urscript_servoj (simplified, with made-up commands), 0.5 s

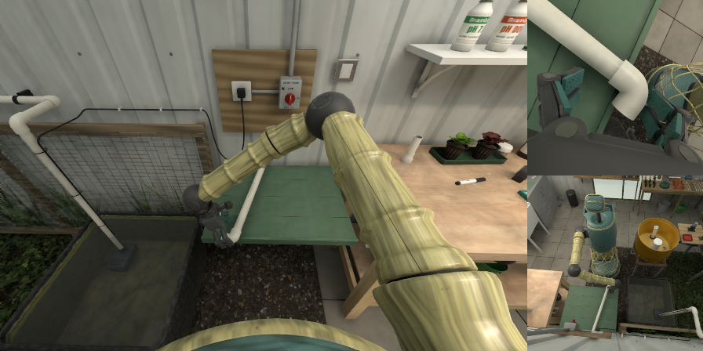R joints 101 6 53 99 98 73 -3, 634 59 762, -4 -35 -94, -100 2 3, 100. Torso joints 640. Base. Head -9 41. Camera 134 -13 1496, 74 -11 -66, -15 -99 0
servoj([1.7628, 0.0983, 0.9167, 1.7218, 1.7139, 1.2789, -0.0515])
rq_move(27)
set_torso([0.640])
set_base([0.000, 0.000, 0.0000])
set_head([-0.1499, 0.7205])

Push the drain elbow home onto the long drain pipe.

servoj([1.7475, 0.1116, 0.9169, 1.6524, 1.7471, 1.2895, -0.0590])
set_base([0.000, 0.000, 0.0012])
set_head([-0.1484, 0.7208])
